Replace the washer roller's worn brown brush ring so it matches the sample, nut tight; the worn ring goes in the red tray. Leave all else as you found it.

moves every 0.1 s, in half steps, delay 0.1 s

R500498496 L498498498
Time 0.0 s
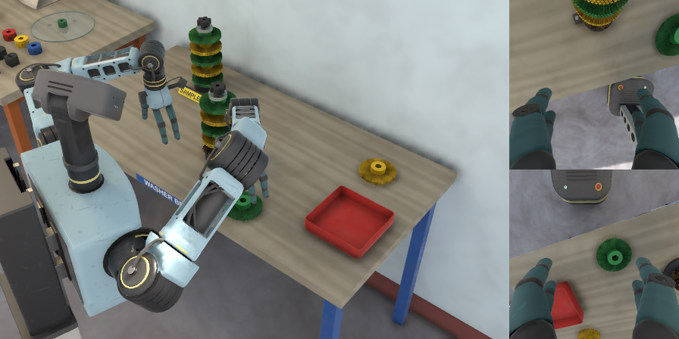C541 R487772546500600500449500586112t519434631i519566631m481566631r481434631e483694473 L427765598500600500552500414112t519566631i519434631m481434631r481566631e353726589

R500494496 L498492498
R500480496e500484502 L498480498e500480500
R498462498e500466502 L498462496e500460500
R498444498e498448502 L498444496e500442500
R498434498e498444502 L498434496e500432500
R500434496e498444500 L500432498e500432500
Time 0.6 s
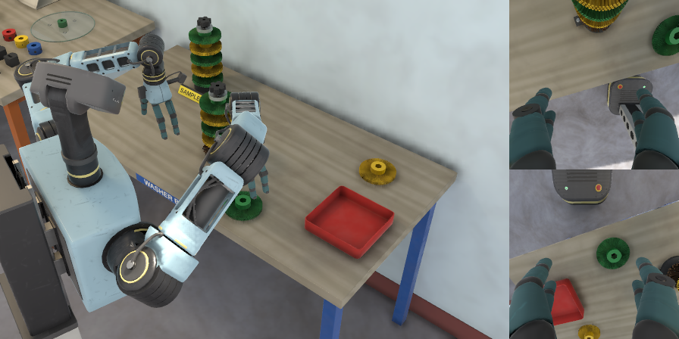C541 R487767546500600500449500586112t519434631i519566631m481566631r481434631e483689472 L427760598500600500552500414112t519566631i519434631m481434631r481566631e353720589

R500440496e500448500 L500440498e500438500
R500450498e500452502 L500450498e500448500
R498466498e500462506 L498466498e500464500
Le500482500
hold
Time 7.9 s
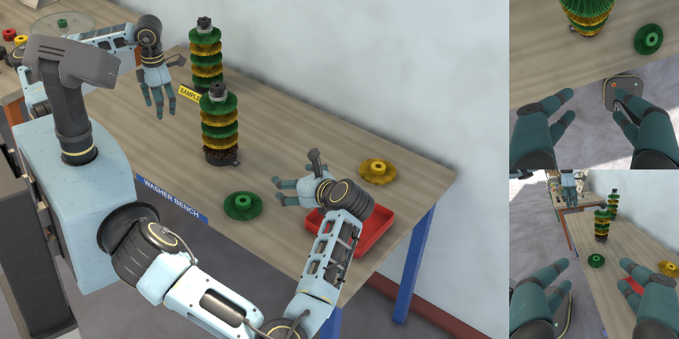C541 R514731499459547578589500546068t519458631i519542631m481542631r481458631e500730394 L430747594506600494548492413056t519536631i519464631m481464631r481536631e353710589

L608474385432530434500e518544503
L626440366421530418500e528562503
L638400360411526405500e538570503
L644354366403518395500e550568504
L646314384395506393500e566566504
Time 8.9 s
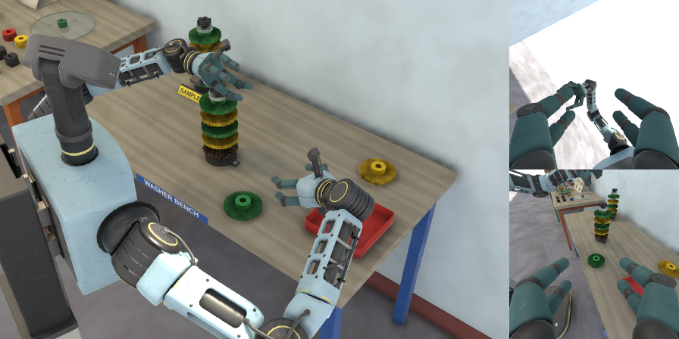C541 R514731499459547578589500546068t519458631i519542631m481542631r481458631e500730394 L485696552567479429457411485056t519536631i519464631m481464631r481536631e375731591

L684490442433460544500e646486487
R498498498502500500500 L677564393462470577500e647466479
L652628359491480604500e643442472
L612666361510488622500e631422468
L567676396520488633500e613406465
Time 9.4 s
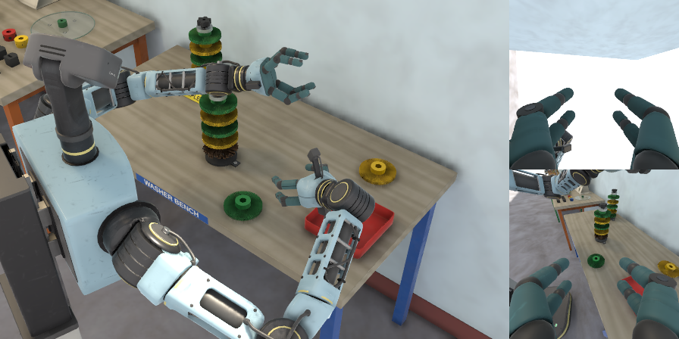C541 R514731499459547578589500546068t519458631i519542631m481542631r481458631e499730393 L523694540590477462483403519056t519536631i519464631m481464631r481536631e405728588

L520662443522484635500e595394463
L477634477524482631500e579388460
Re502498502 L440600496524480623500e563388456
L414566503527484613500e556394452
L400536507527486603500e542400451
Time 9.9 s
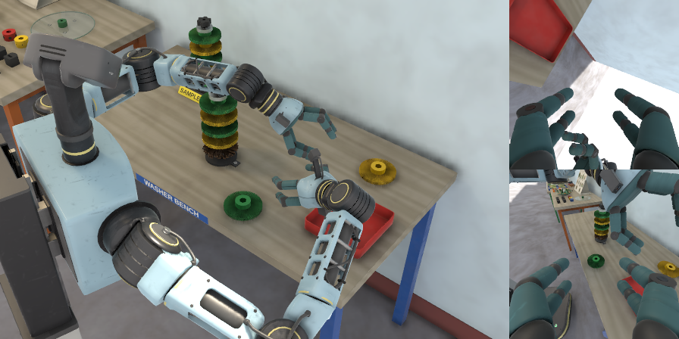C541 R514731499459547579589500546068t519458631i519542631m481542631r481458631e499730393 L529729527573563475567427511056t519536631i519464631m481464631r481536631e424707581

L394508509527488591500e534412451
L398488511524490579500e525422453
L406476509522492567500e519436457
L420470508516496555500e515448462
L438472506513496542500e511462468
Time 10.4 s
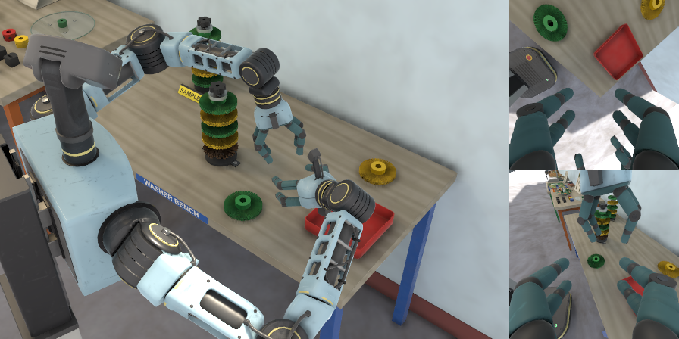C541 R514731499459547579589500546068t519458631i519542631m481542631r481458631e500730393 L507732529521598494597480510056t519536631i519464631m481464631r481536631e431689573

L458478505509498528500e509474476
L476486501
L488494502502500506500
hold
hold
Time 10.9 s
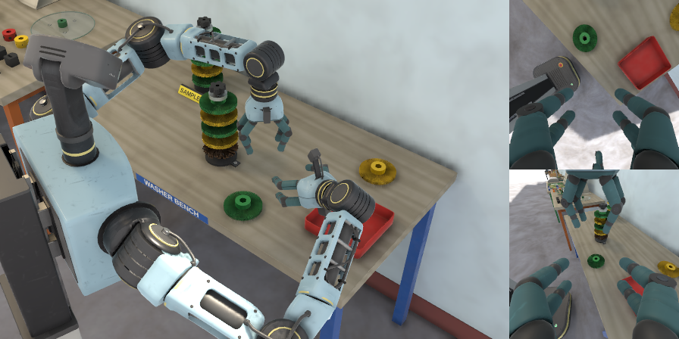C541 R514731499459547579589500546068t519458631i519542631m481542631r481458631e500730393 L498728530500600500599500511056t519536631i519464631m481464631r481536631e432683569

hold
hold
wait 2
L496500504
hold
hold
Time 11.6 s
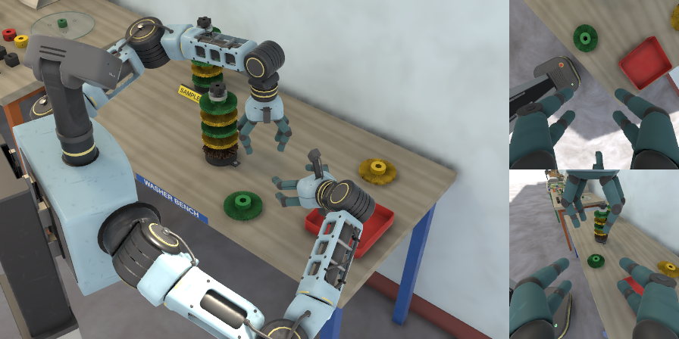C541 R514731499459547579589500546068t519458631i519542631m481542631r481458631e500730393 L498729530500600500599500511056t519536631i519464631m481464631r481536631e432684569

hold
hold
B501503501
B505510505
L496498502500500500500 B511521512
B517532518
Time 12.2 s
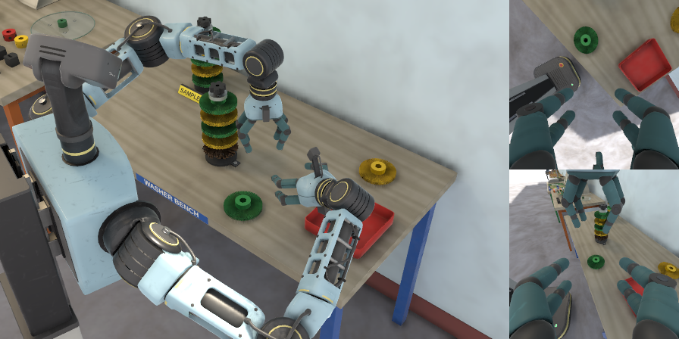C541 R514731501459546578588500547068t519458631i519542631m481542631r481458631e500730395 L497728533500600500599500512056t519536631i519464631m481464631r481536631e431684571

B521543524
L496502510 B525551528
B527557531
B529560532
B529562533
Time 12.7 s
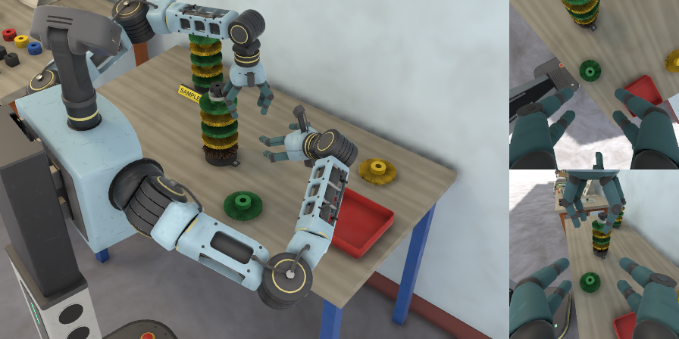C541 R507731541452547574584500555068t519458631i519542631m481542631r481458631e503730429 L487729571500600500598500521056t519536631i519464631m481464631r481536631e419684598

B529560533
B527556532
B525550528
B521543523
B516533518
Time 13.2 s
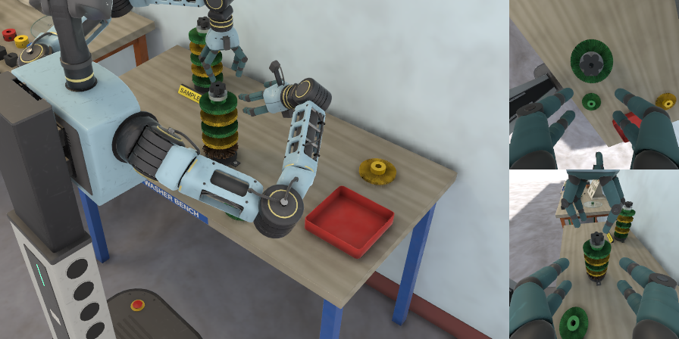C541 R494731584444547568577500564068t519458631i519542631m481542631r481458631e503730473 L471729612500600500595500532056t519536631i519464631m481464631r481536631e401684632

B511522513
B506511506
R502500492
hold
hold
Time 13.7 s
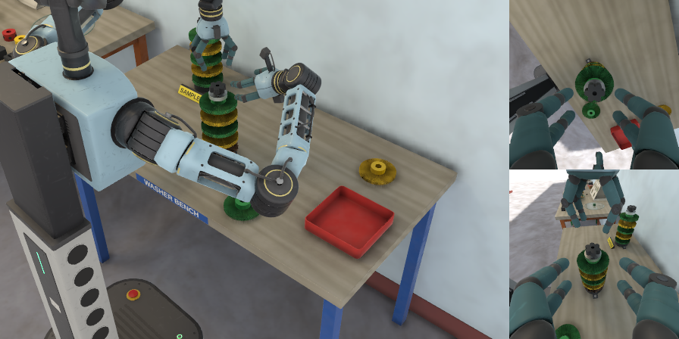C541 R490731596442547566575500566068t519458631i519542631m481542631r481458631e501730489 L466729622500600500594500535056t519536631i519464631m481464631r481536631e393683643

hold
hold
hold
hold
hold
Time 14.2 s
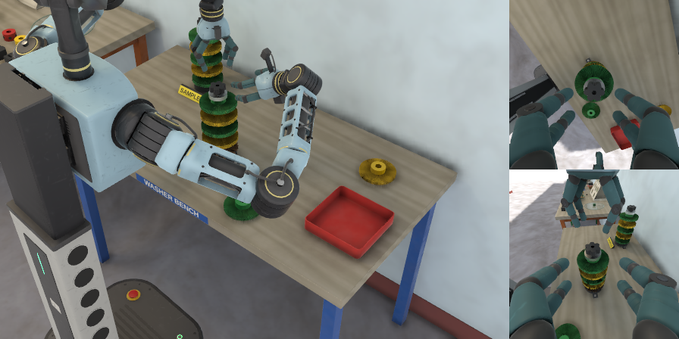C541 R490731596442547566575500566068t519458631i519542631m481542631r481458631e501730489 L467729622500600500594500535056t519536631i519464631m481464631r481536631e393684643

L498510498t500495500i500505500m500505500r500495500
L498524496500502500500
L498548494500504500500t500499500i500502500m500502500r500498500
L500562490t500492498i500513497m500513497r500487497
L500560490500504500500t500499500i500502500m500502500r500498500
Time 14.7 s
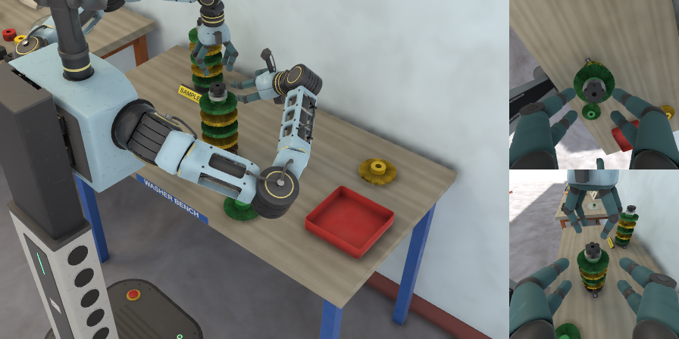C541 R490731595442547567575500566068t519458631i519542631m481542631r481458631e501730489 L467734621500600500594500533049t519532631i519467631m481467631r481533631e394685644

L500546490
L498526494i500496501m500496501r500504501
L498512498500502498500
hold
hold
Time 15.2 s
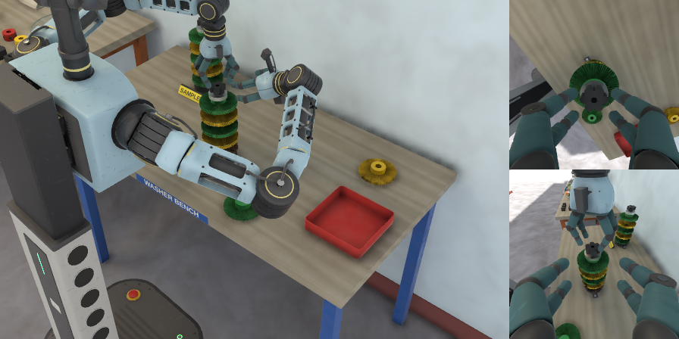C541 R490731595442547567575500566068t519458631i519542631m481542631r481458631e501730489 L468742620500600500595500532045t519531631i519469631m481470631r481530631e395690645

hold
L496504498t500499500i500501500m500501500r500499500
L498512498
L498524496500498500500e504504498
L498532496
L498532498500498500500
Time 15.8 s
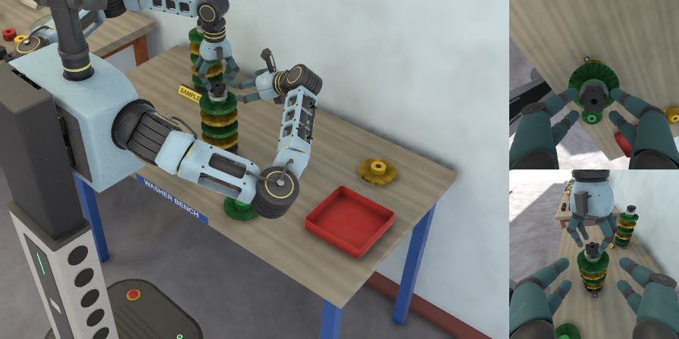C541 R490731595442547567575500566068t519458631i519542631m481542631r481458631e501730489 L468743620500600500595500532044t519530631i519470631m481470631r481530631e395690645

L498526498t500494500i500506500m500506500r500494500
L498514500t500496499i500505499m500505499r500495499
Lt500486496i500521494m500521494r500479494
Lt500495500i500505500m500505500r500495500
Lt500497501i500500501m500503501r500497501
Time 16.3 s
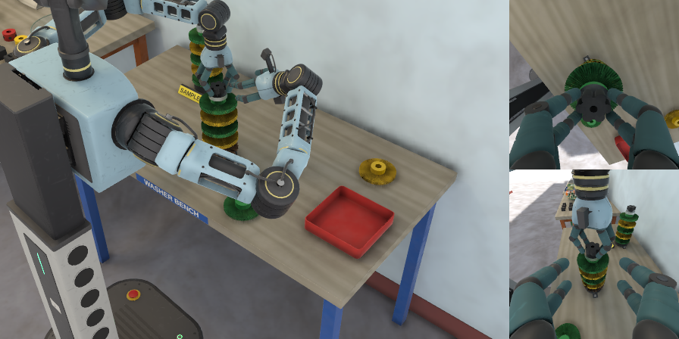C541 R490731595442547567575500566068t519458631i519542631m481542631r481458631e501730489 L468748619500600500595500533031t519524630i519477630m481477630r481523630e395692645

Lt500495499i500510497m500510497r500490497
L498500500500494500500t500483493i500529487m500528487r500472487
L496500500500452500500t500473486i500542475m500541475r500460475
L496498500500406500500m500540475e502490496
L496498500500368500500t500474487i500541474m500540474r500461475
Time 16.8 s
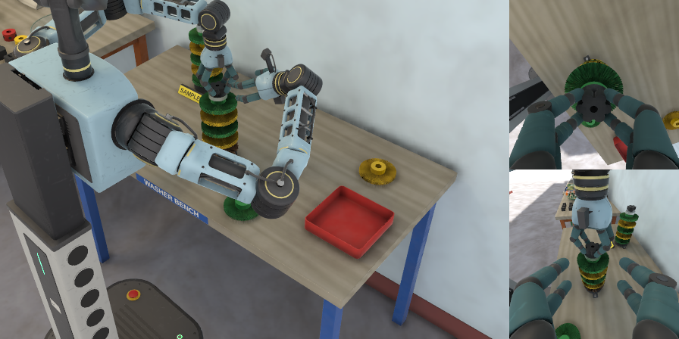C541 R490731595442547567575500566068t519458631i519542631m481542631r481458631e501730489 L468748619500600500592500538024t519520630i519480630m481480630r481519630e395692645

L496498500500354500500
L496498500500352500500e500484494
L496498500500350500500
L496498500500350500500
L496498500500350500500e502482492
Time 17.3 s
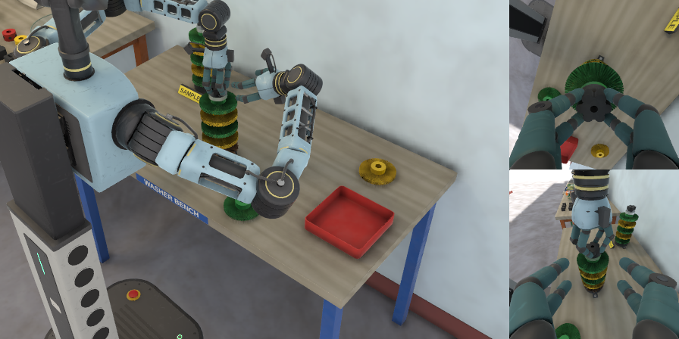C541 R490731595442547566575500566068t519458631i519542631m481542631r481458631e501730489 L468748620500600500516500599023t519519630i519480630m481481630r481519630e395689644

L496498498500350500500
L496498498500352500500e500476490
L496498498500352500500
L496498498500352500500
L496498496500350500500e502478488
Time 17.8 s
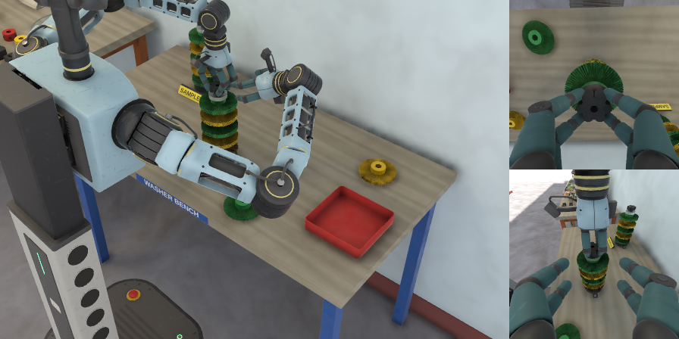C541 R490731596442547566575500566068t519458631i519542631m481542631r481458631e501730489 L468748620500600500420500560023t519519630i519480630m481481630r481519630e395684643

L496498496500350500500
L498498496500350500500
L498498496500350500500e502476484
L498498496500350500500
L498498496500350500500
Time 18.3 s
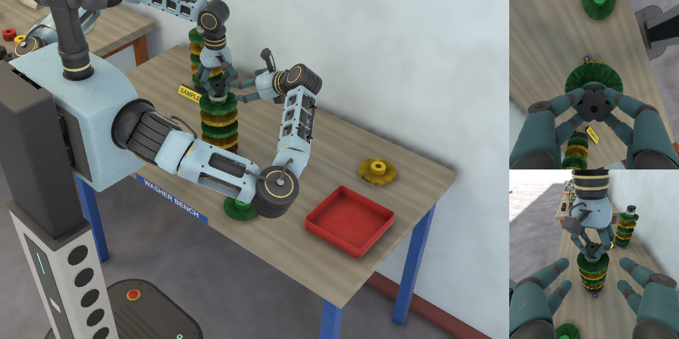C541 R490731596442547566575500566068t519458631i519542631m481542631r481458631e501730489 L467748620500600500410500456023t519519629i519480630m481481630r481519630e395680640

L500498496500352500500e503474480
L500498498500352500500
L500498498500350500500e505470474
L500498498500350500500
L500498498500350500500
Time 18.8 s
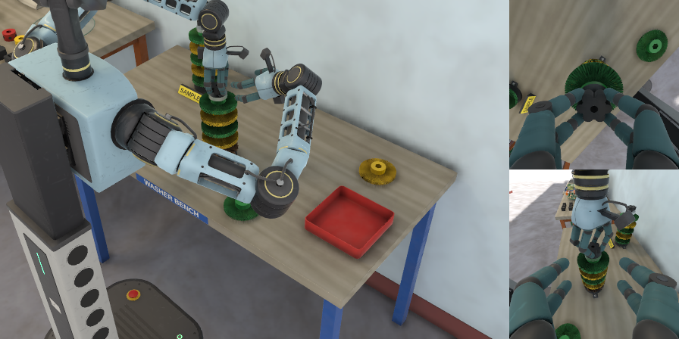C541 R490731595442547566575500566068t519458631i519542631m481542631r481458631e501730489 L467748620500600500498500400023t519519629i519480630m481481630r481519630e395674636

L500498500500358500500t499480491i501533483m501532483r501468483e505472472
L500498500500396500500t500493498i500512496m500512496r500488496
L500498500502440500500t500501500i500499500m500499500r500501500
Lt500503500i500497500m500497500r500503500
Lt500505500i500496500m500496500r500505500
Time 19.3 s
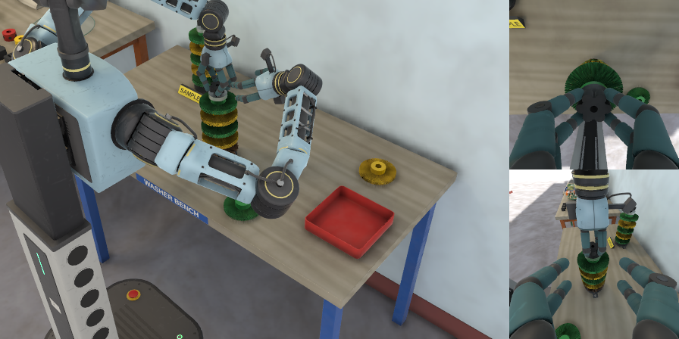C541 R490731595442547567575500566068t519458631i519542631m481542631r481458631e501730489 L468748619500600500576500435026t519520630i519479630m481479630r481520630e396669631

L498500500500498498500t500508500i500493500m500493500r500509500
Lt499507501i500493500m500492500
Li500495501m500494501r500506501
L496498500m500497501
hold
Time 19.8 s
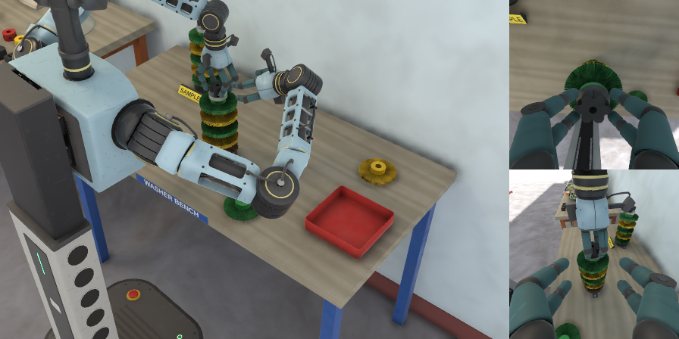C541 R490731595442547567575500566068t519458631i519542631m481542631r481458631e501730489 L468748619500600500578500438042t519529630i519471630m481471631r481529630e396668631

L496498500500508500500
L496498500500548500500
L496500500500596500500
L498500502500630500500e501530526
L498500502500644500500
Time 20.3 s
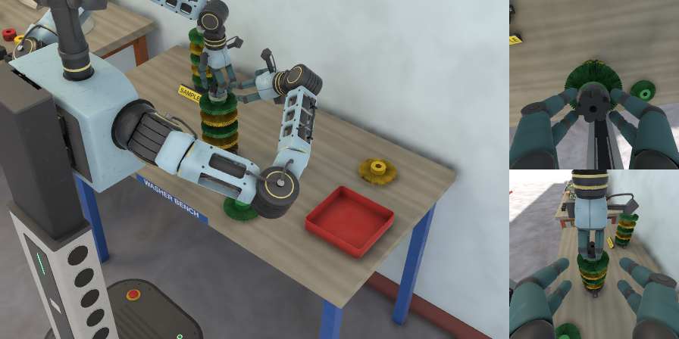C541 R490731595442547567575500566068t519458631i519542631m481542631r481458631e501730489 L468748619500600500545500411044t518530631i519470631m481469631r481530631e395671634

L498500500500646500500e501530522
L496498500500648500500
L496498500500648500500e499528518
L496498500500648500500
L498500500500648500500e502526514
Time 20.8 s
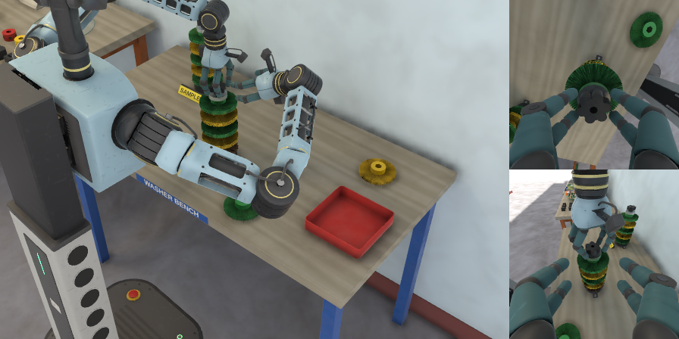C541 R490731595442547567575500566068t519458631i519542631m481542631r481458631e501730489 L468748619500600500451500413044t518530631i519470631m481469631r481530631e395676638

L498500500500648500500
L498500500500648500500
L496500500500646500500e502526512
L496500500500646500500
L496500500500648500500e504520506
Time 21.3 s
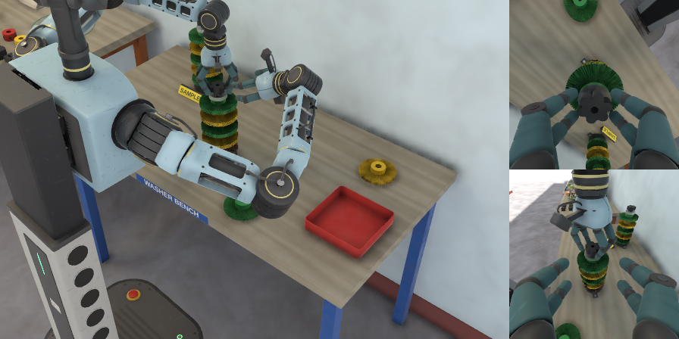C541 R490731595442547567575500566068t519458631i519542631m481542631r481458631e501730489 L468748619500600500400500502044t518530631i519470631m481469631r481530631e395682641

L498498500500648500500
L498498500500648500500
L498498500500648500500e504520506
L496500500500648500500
L496500500500648500500e502514504
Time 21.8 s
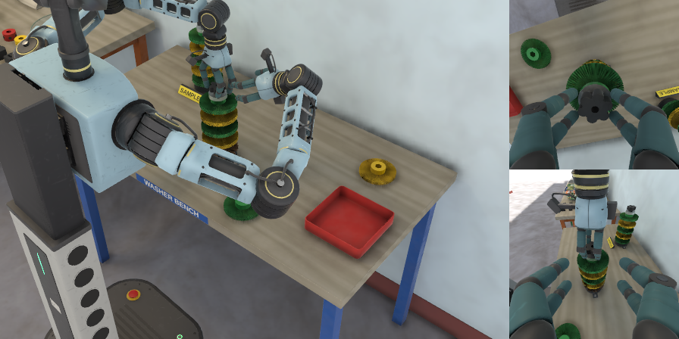C541 R490731595442547567575500566068t519458631i519542631m481542631r481458631e501730489 L468748619500600500455500589044t518530631i519470631m481469631r481530631e395687643

L496500500500648500500
L498498500500648500500
L498498500502646500500e500516504
L496500500500646498500
L496500500500648498500e502510502
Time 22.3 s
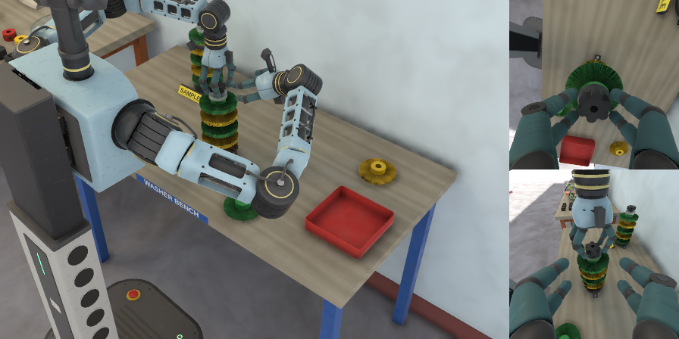C541 R490731595442547567575500566068t519458631i519542631m481542631r481458631e501730489 L468748620500600500566500575044t518530631i519470631m481469631r481530631e395691645

L496500500500648500500
L498498500502640500500t500495501i500506500m500506500r500494500
L498498500500602500500t500498500i500505499m500505499r500496499
L496500498500560500500t500487497i500520495m500520495r500480495
L496500500t500495500i500505500m500505500r500495500
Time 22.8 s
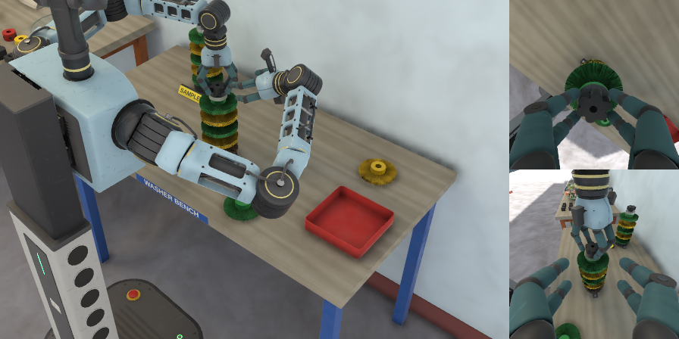C541 R490731595442547567575500566068t519458631i519542631m481542631r481458631e501730489 L468748619500600500600500500037t518527631i519474631m481474631r481526631e396693645

Lt500496501i500499501m500504501r500500501
Lt500495499i500512497m500508498r500489498
Lt500483493i500530487m500527488r500471488
Lt500473486i500544474m500539475r500458475
Lr500459475
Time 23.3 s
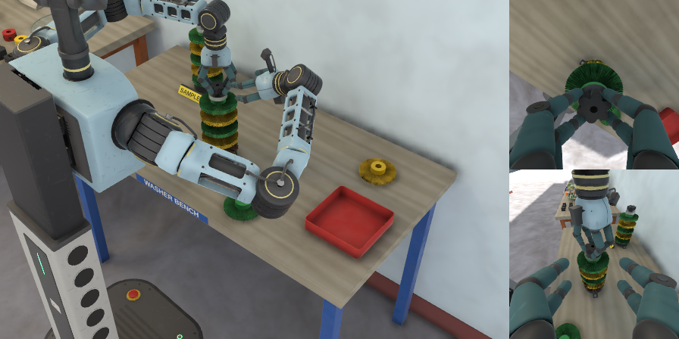C541 R490731595442547567575500566068t519458631i519542631m481542631r481458631e501730489 L468748619500600500600500495023t519516629i519478631m481484629r481522631e396694645

L498498500500474498500t500481491i500539477m500533479r500461477e500492498
L498498500500428500500t499483492i500538479m500531481r500462479
L498498500500386500500
L498498500500362500500r500463479e500486496
L498498500500354500500
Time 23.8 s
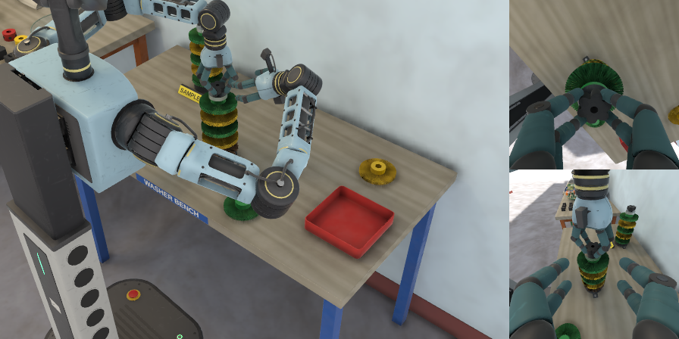C541 R490731595442547567575500566068t519458631i519542631m481542631r481458631e501730489 L468748619500600500593500536021t519515628i519478630m481485629r481521630e395693645

L498498500500352500500e500480494
L498498500500352500500
L498498500500352500500
L498498500500352500500e502482492
L498498500500352500500
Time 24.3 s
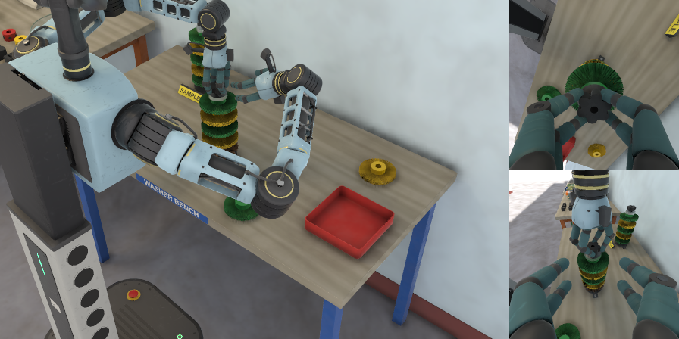C541 R490731595442547567575500566068t519458631i519542631m481542631r481458631e501730489 L468748620500600500512500599021t519515628i519478630m481485629r481521630e395689644

L498498498500352500500
L496498498500352500500e502482492
L496498498500352500500
L496498498500352500500e502476488
L496498498500352500500
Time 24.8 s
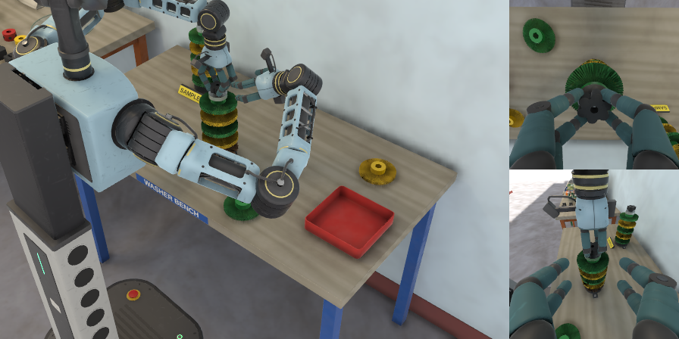C541 R490731596442547566575500566068t519458631i519542631m481542631r481458631e501730489 L468748620500600500412500548021t519515628i519478630m481485629r481521630e395684643

L498498498500352500500
L498498498500352500500e502480488
L498498498500352500500
L498498498500352500500e502474484
L498498498500352498500
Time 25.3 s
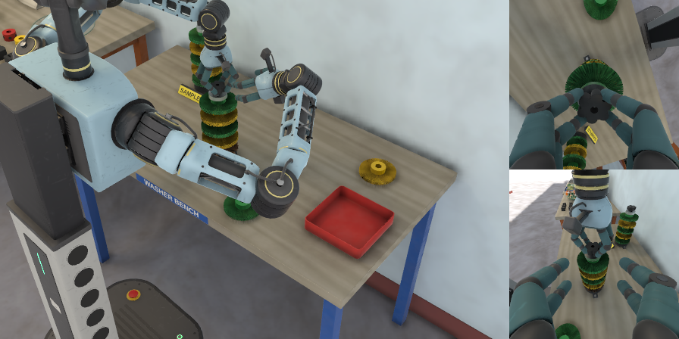C541 R490731595442547566575500566068t519458631i519542631m481542631r481458631e501730489 L468748620500600500411500455021t519515628i519478630m481485629r481521630e395680641

L498498498500352498500t499484493m500530482e501472482
L498498498500354498500
L498498498500354500500e503472478
L498498498500352500500
L498498498500352500500e505472474
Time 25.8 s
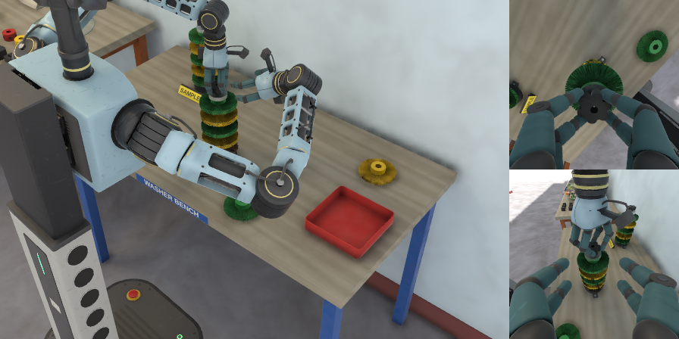C541 R490731595442547566575500566068t519458631i519542631m481542631r481458631e501730489 L468748620500600500498500400021t519515628i519478630m481485629r481521630e395675637

L498498498500352498500
L498498498500376498500t500492497i500521492m500516493r500480492
L498498498500418500500t500499500i500499500m500499500r500499500
L498498498500460500500t500502500i500498500m500498500r500502500
L498498500t500504500i500496500m500496500r500504500
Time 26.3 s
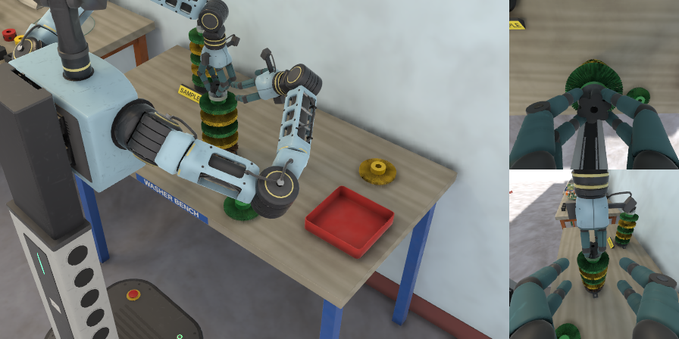C541 R490731595442547566575500566068t519458631i519542631m481542631r481458631e501730489 L468748619500600500576500435024t519516628i519476631m481483629r481522631e395670633

Lt500510501i500494500m500490501r500508500
Lt499513502i500493500m500487501r500509500
Lt499514502i500495500m500486501r500505500
Lt499506502i500499501m500492501
L498500500500508500500t500501501m500498501e502500496
